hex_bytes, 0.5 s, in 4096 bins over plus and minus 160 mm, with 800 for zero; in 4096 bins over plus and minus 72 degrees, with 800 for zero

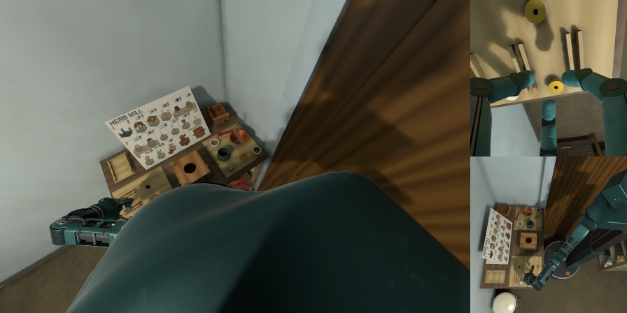R -495 752 86, 1 100 0, -12 0 -99, 38, tips 0 -28 152, 23 13 152, -24 14 152. Base. Camera 1621, 0 89 45, 100 0 0

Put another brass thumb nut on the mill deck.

7B48577C88027F85BFBE6800800800800800800800800800800800800
